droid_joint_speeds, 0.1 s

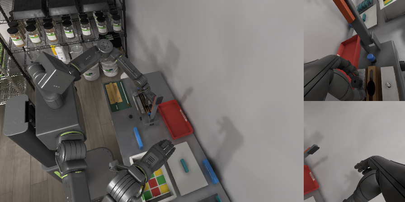R joints 148 96 -93 113 112 -75 0, 380 -371 1342, 44 24 -87, 76 41 50, 81, tips 13 -10 103, 18 89 104, 3 90 105, -11 90 102, -24 88 86. L joints 100 36 -123 96 91 -26 7, 549 90 934, -1 2 -100, -60 80 2, 33, tips 13 -16 105, 20 -61 106, 5 -62 106, -8 -33 53, -18 -33 48. Torso joints 757. Base. Camera 232 -575 1978, 26 54 -80, 93 -35 7

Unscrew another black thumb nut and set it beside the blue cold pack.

[0.00, 0.01, -0.01, -0.01, 0.00, 0.00, -0.02, 0.00, 0.000, 0.000, 0.000, 0.000, 0.000, 0.000, 0.000, 0.000, 0.000, 0.000, 0.000, 0.000, 0.000, 0.000, 0.000, -0.68, -0.18, 1.01, -0.93, 1.25, -1.41, -2.93, 0.57, -0.006, -0.024, -0.002, 0.000, 0.000, 0.000, 0.000, 0.000, 0.000, 0.000, -0.001, 0.010, 0.000, 0.000, 0.000, 0.001, 0.000, 0.000, 0.00]
